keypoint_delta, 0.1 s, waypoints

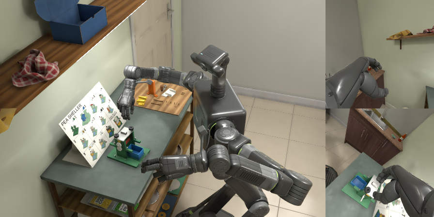R -211 1131 1483, 0 100 0, -37 0 -93, 34, tips 15 23 125, 24 71 125, 6 72 126, -10 40 66, -22 40 59. L -61 874 849, -67 65 35, 73 50 47, 61, tips 15 -8 124, 24 -85 125, 6 -85 125, -10 -40 66, -21 -39 59. Base. Camera 1382, -2 59 80, 100 3 0

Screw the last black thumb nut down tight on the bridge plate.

R499518501500501500500501500t500500500i500499500r500500499l500500499 L501499501502503502496499496t500500500i500500500m500500500r500500500l500500500 B499500500
